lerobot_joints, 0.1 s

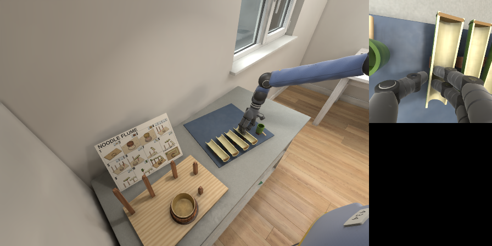R joints 88 69 -111 99 -60 13 39, 664 -490 831, -3 32 -95, 17 94 31, 7, tips 0 -17 177, 15 14 178, -15 12 179. Torso joints 758. Base. Camera 279 275 1678, 59 -41 -69, -62 -78 -7
{"j1.pos": 88.4, "j2.pos": 69.0, "j3.pos": -111.1, "j4.pos": 98.6, "j5.pos": -60.3, "j6.pos": 12.8, "j7.pos": 39.0, "grip.pos": 5, "thumb_x.pos": 0.0, "thumb_y.pos": -16.6, "thumb_z.pos": 176.8, "index_x.pos": 15.2, "index_y.pos": 13.8, "index_z.pos": 178.1, "middle_x.pos": -15.2, "middle_y.pos": 12.0, "middle_z.pos": 178.8, "t1.pos": 757.6, "forward.pos": 0.0, "left.pos": 0.0, "turn_left.pos": 0.0}

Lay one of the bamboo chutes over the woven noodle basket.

{"j1.pos": 88.4, "j2.pos": 69.0, "j3.pos": -111.1, "j4.pos": 98.6, "j5.pos": -60.3, "j6.pos": 12.8, "j7.pos": 39.0, "grip.pos": 0, "thumb_x.pos": 0.0, "thumb_y.pos": -11.6, "thumb_z.pos": 176.8, "index_x.pos": 15.2, "index_y.pos": 8.8, "index_z.pos": 178.1, "middle_x.pos": -15.2, "middle_y.pos": 13.1, "middle_z.pos": 177.6, "t1.pos": 757.5, "forward.pos": 0.0, "left.pos": 0.0, "turn_left.pos": 0.0}
